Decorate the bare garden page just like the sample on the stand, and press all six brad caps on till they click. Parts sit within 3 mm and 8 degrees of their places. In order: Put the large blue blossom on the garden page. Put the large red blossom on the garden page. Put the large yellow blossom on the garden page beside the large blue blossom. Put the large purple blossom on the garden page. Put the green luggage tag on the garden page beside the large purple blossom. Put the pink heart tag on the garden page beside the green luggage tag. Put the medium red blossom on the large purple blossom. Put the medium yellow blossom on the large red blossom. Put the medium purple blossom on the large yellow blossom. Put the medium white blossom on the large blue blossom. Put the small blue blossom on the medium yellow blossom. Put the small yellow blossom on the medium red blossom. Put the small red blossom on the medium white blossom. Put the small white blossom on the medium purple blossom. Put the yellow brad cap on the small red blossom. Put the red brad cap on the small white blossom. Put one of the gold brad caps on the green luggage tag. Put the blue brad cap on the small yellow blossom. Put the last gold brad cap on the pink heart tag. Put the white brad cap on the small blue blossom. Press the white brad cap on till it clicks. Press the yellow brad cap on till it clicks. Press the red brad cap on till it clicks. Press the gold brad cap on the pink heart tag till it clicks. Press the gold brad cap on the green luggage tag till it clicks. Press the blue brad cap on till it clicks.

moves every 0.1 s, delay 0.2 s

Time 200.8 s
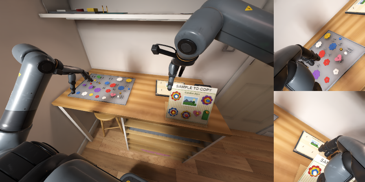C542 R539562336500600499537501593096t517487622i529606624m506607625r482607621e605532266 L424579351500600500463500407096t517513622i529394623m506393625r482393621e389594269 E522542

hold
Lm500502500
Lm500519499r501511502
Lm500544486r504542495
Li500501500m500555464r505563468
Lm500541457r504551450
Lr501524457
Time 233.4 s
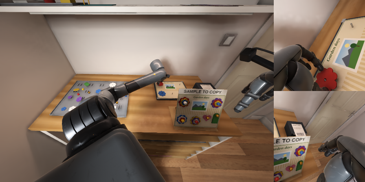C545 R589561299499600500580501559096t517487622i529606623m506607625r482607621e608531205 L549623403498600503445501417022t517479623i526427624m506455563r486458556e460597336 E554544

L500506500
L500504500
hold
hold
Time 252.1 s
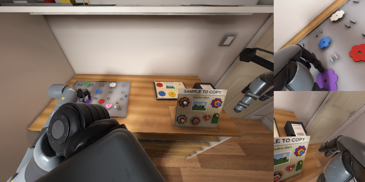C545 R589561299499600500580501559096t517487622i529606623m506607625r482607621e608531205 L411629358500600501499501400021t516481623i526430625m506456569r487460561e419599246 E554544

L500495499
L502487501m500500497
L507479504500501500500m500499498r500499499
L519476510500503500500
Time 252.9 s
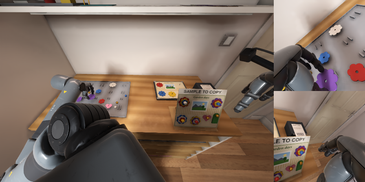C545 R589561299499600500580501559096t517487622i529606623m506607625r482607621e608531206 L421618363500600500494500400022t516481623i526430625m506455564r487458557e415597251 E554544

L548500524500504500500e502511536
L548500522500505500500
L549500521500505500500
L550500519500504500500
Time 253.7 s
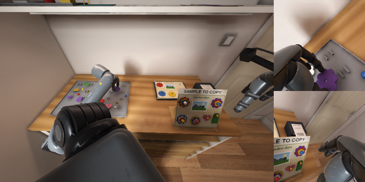C545 R589561299499600500580501559096t517487622i529606623m506607625r482607621e608531205 L464617381500600500482500402022t516481623i526430625m506455564r487458557e419607283 E554544

L553500512501505499500
L553500511501504500500
L552500510500504500500
L553500508500505499500
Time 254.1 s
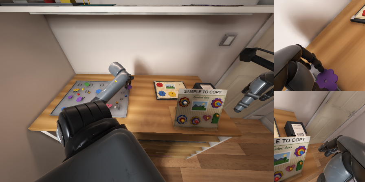C545 R589561299499600500580501559096t517487622i529606623m506607625r482607621e608531205 L486618387500600500475500403022t516481623i526430625m506455564r487458557e425608298 E554544

L553500508500505499500
L553500508500505499500
L553499507501504499500
L553499507501504499500
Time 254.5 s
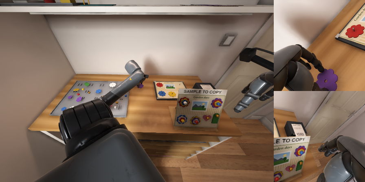C545 R589561299499600500580501559096t517487622i529606623m506607625r482607621e608531205 L509618390500600500469500405022t516481623i526430625m506455564r487458557e436609313 E554544

L553500507500505500500
L553500507500505500500
L553500507500505499500e536492520
L553500507500505499500
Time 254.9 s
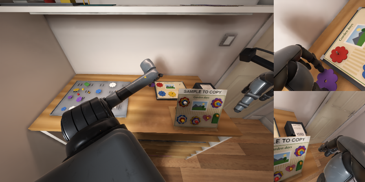C545 R589561299499600500580501559096t517487622i529606623m506607625r482607621e608531205 L532617394499600500463500407022t516481623i526430625m506455564r487458557e451607325 E554544

L553500507500505499500
L554501506500505499500
L554501506501505499500
L554500506501505499500
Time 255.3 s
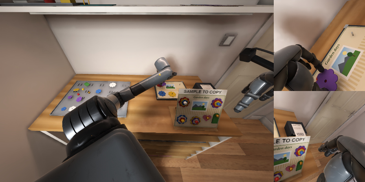C545 R589561299499600500580501559096t517487622i529606623m506607625r482607621e608531205 L555617397499600500456499410022t516481623i526430625m506455564r487458557e469603333 E554544

L553500506500504499500
L551502505500504499500
L547505504500504499500
L537508503501504499500
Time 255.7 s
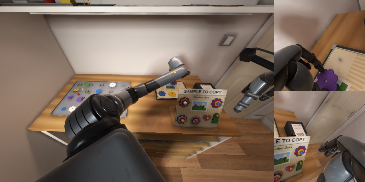C545 R589561299499600500580501559096t517487622i529606623m506607625r482607621e608531205 L578617401499600500451499413022t516481623i526430625m506455564r487458557e489597336 E554544

L524511502
L511508501500501499500
L503503500
hold
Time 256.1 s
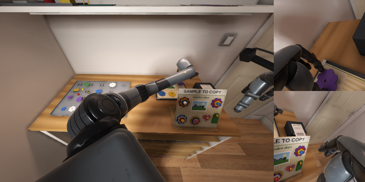C545 R589561299499600500580501559096t517487622i529606623m506607625r482607621e608531205 L591620403499600500448500415022t516481623i526430625m506455564r487458557e503591335 E554544

hold
L501501501504498501500
L502501502507495503500
L501502501
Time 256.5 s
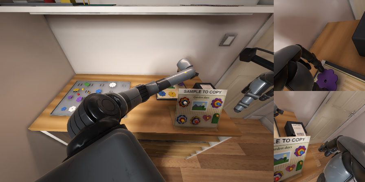C545 R589561299499600500580501559096t517487622i529606623m506607625r482607621e608531205 L592621403500600501448500415022t516481623i526430625m506455564r487458557e504590335 E554544

L500503500
L499504500
L500504500
hold
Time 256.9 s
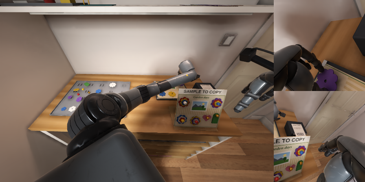C545 R589561299499600500580501559096t517487622i529606623m506607625r482607621e608531205 L592622404497600506451504413022t516481623i526430625m506455564r487458557e504591334 E554544

hold
L500500499
hold
hold
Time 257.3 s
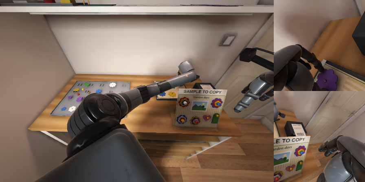C545 R589561299499600500580501559096t517487622i529606623m506607625r482607621e608531205 L592623404497600506451504413022t516481623i526430625m506455564r487458557e505591334 E554544

L500503500
L500506500
L500507500
L500506500
hold
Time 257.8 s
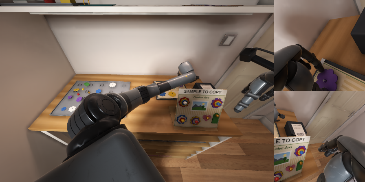C545 R589561299499600500580501559096t517487622i529606623m506607625r482607621e608531205 L592624404497600506451504413022t516481623i526430625m506455564r487458557e504591334 E554544

L500501500
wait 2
Lt502491499i500508498
Lt502495500i500502499m500501505r500501504
Lt501500500i500496500m500501508r500501505
Lt501502500i500494500m500499508r500501505
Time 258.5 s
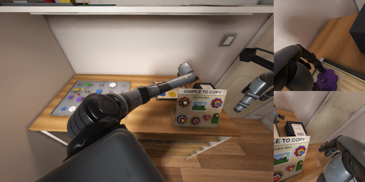C545 R589561299499600500580501559096t517487622i529606623m506607625r482607621e608531205 L592625404497600506451504413022t516481623i526430625m506455564r487458557e505592333 E554544

Li501494500m500500506r500500506
Lt501503500i500495500m500500504r500501505
Li500499500
hold
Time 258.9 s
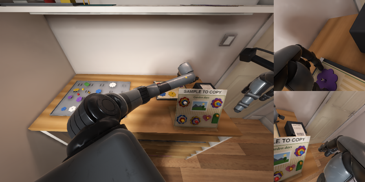C545 R589561299499600500580501559096t517487622i529606623m506607625r482607621e608531205 L592626404497600506451504413025t516482623i526424625m506456573r487459564e505592333 E554544

L500499500
L500496500
L495491500
L486487500
L474487501t500499500
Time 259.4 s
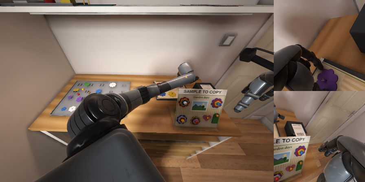C545 R589561299499600500580501559096t517487622i529606623m506607625r482607621e608531205 L592625404497600506451504413027t517484623i526424625m506456575r487460566e505592333 E554544

L460491502500499499500
L451495502e454514505
L447498502499499499500e451512503
L446499502499499499500
